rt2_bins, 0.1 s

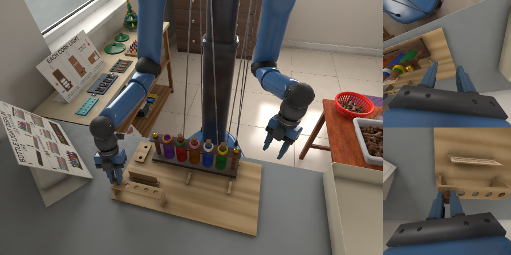R 594 -244 106, 25 7 -97, -26 96 0, 18. L 397 289 198, 18 -9 -98, 48 88 0, 46. Base. Camera 936 157 855, -65 -20 -74, -26 96 -3

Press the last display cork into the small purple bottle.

0 128 128 141 128 128 128 255 128 128 128 128 128 128 131 128 128 128
